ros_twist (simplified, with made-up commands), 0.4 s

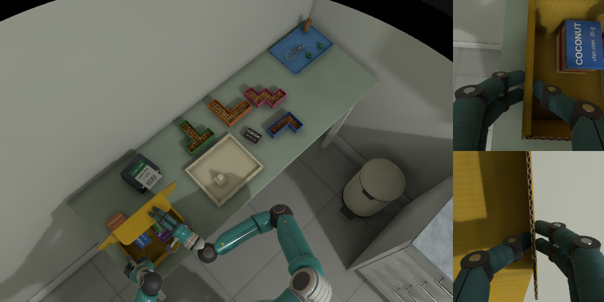R 585 -55 218, 97 21 16, -16 -1 99, 0, tips 0 -2 142, 12 13 149, -12 13 149. L 527 107 75, 54 1 -84, 1 -100 0, 5, tips 0 11 145, 12 -11 146, -12 -11 146. Base. Camera 162 94 1714, 26 -31 -91, -68 -73 5

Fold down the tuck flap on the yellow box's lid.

right_twist: {linear: {x: 0.025, y: 0.002, z: -0.035}, angular: {x: -0.01, y: -0.46, z: 0.01}}
right_gripper: {position: 0.000}
right_thumb: {thumb_x: 0.000, thumb_y: 0.003, thumb_z: -0.003}
right_index: {index_x: 0.000, index_y: 0.004, index_z: 0.000}
right_middle: {middle_x: 0.000, middle_y: 0.000, middle_z: 0.000}
left_twist: {linear: {x: 0.000, y: 0.000, z: 0.000}, angular: {x: 0.00, y: 0.00, z: 0.00}}
left_gripper: {position: 0.000}
left_thumb: {thumb_x: 0.000, thumb_y: 0.000, thumb_z: 0.000}
left_index: {index_x: 0.000, index_y: 0.000, index_z: 0.000}
left_middle: {middle_x: 0.000, middle_y: 0.000, middle_z: 0.000}
cmd_vel: {linear: {x: 0.000, y: 0.000}, angular: {z: 0.000}}
